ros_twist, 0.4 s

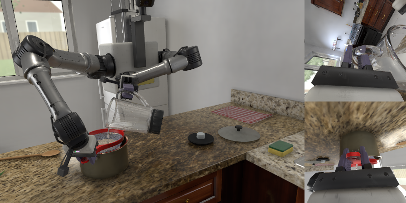R 427 -450 1033, -37 34 -86, -68 -74 0, 26. L 397 -251 1233, 90 -42 -7, -15 -16 -98, 19. Base. Camera 1131 -661 1408, -79 56 -25, 59 81 -5

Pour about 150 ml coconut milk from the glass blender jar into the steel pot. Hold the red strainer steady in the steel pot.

right_twist: {linear: {x: 0.000, y: 0.000, z: 0.000}, angular: {x: 0.00, y: 0.00, z: 0.00}}
right_gripper: {position: 0.001}
left_twist: {linear: {x: 0.011, y: 0.011, z: -0.009}, angular: {x: -0.07, y: 0.07, z: 0.00}}
left_gripper: {position: 0.000}
cmd_vel: {linear: {x: 0.000, y: 0.000}, angular: {z: 0.000}}
